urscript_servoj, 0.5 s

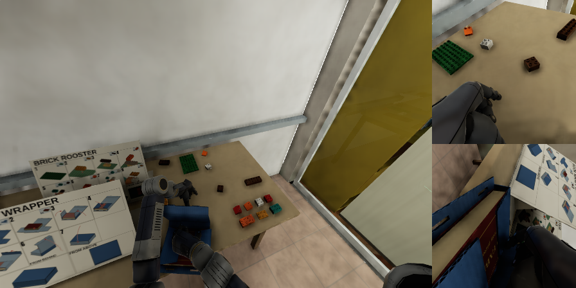R joints -4 -13 -44 104 -17 -34 -57, 367 91 808, 79 -3 -61, 4 100 0, 53, tips 16 0 125, 16 93 126, 6 44 75, -10 40 66, -21 39 60. L joints -20 21 20 89 16 -87 -1, 491 75 812, -27 -34 -90, -95 21 21, 72, tips 15 12 123, 15 -106 124, 6 -44 75, -10 -40 66, -21 -39 60. Torso joints 569. Base. Camera 116 -7 1444, 79 -6 -61, -7 -100 0
servoj([-0.0688, -0.2272, -0.7635, 1.8209, -0.2890, -0.5940, -0.9884]) # right
rq_move(114) # right
set_thumb([0.016, 0.000, 0.125]) # right
set_index([0.016, 0.093, 0.126]) # right
set_middle([0.006, 0.044, 0.075]) # right
set_ring([-0.010, 0.040, 0.066]) # right
set_little([-0.021, 0.039, 0.060]) # right
servoj([-0.3511, 0.3692, 0.3576, 1.5474, 0.2844, -1.5103, -0.0166]) # left
rq_move(64) # left
set_thumb([0.015, 0.012, 0.123]) # left
set_index([0.015, -0.106, 0.124]) # left
set_middle([0.006, -0.044, 0.075]) # left
set_ring([-0.010, -0.040, 0.066]) # left
set_little([-0.021, -0.039, 0.060]) # left
set_torso([0.569])
set_base([0.000, 0.000, 0.0000])

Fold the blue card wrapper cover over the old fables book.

servoj([-0.0713, -0.2212, -0.7470, 1.7959, -0.2617, -0.5795, -1.0006]) # right
rq_move(160) # right
set_thumb([0.024, 0.009, 0.124]) # right
set_index([0.017, 0.086, 0.126]) # right
servoj([-0.3534, 0.3671, 0.3568, 1.5505, 0.2838, -1.5085, -0.0138]) # left
rq_move(65) # left
set_index([0.015, -0.105, 0.124]) # left
set_ring([-0.011, -0.040, 0.066]) # left
set_little([-0.021, -0.038, 0.060]) # left
